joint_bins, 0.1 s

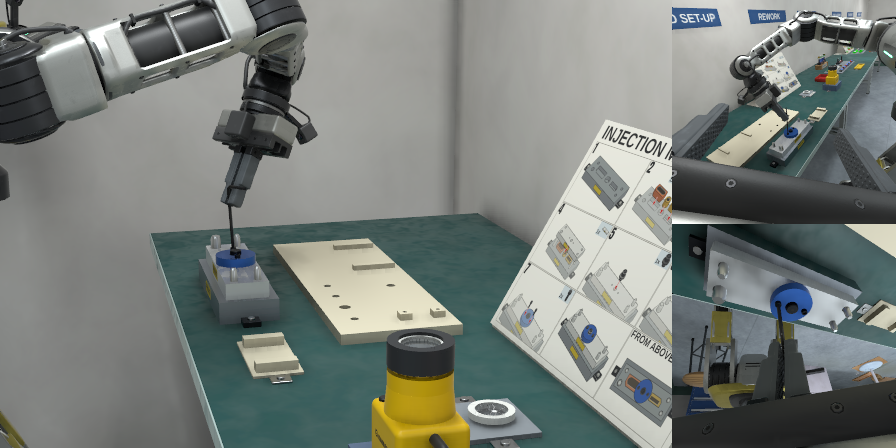R joints 107 4 -116 75 -47 94 39, 383 -22 141, -46 -18 -87, 37 -93 0, 4. L joints -13 38 60 128 -41 90 -58, 253 288 318, 34 -94 -7, -89 -29 -35, 110. Torso joints 376. Base. Camera -229 -1406 471, 48 85 -24, 87 -49 0

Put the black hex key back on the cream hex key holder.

129 128 129 127 129 129 128 0 128 128 128 128 128 128 128 255 128 128 128 128
